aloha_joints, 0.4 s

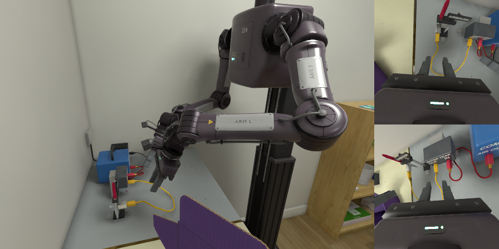R joints 2 5 -28 87 -15 -44 49, 514 21 932, 51 40 -76, 3 -89 -45, 28. L joints 17 46 -40 100 -45 -44 97, 495 196 956, 42 -13 -90, 3 -99 15, 31. Torso joints 936. Base. Camera 514 763 1371, -21 -92 -34, -98 22 2
[0.291, 0.795, -0.701, 1.746, -0.792, -0.771, 1.691, 0.28, 0.030, 0.084, -0.482, 1.515, -0.259, -0.775, 0.862, 0.25, 0.936, 0.000, 0.000, 0.000]

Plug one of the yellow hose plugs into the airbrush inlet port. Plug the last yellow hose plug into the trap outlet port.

[0.275, 0.812, -0.690, 1.783, -0.808, -0.777, 1.716, 0.42, 0.008, 0.095, -0.481, 1.550, -0.261, -0.787, 0.865, 0.42, 0.936, 0.000, 0.000, 0.000]
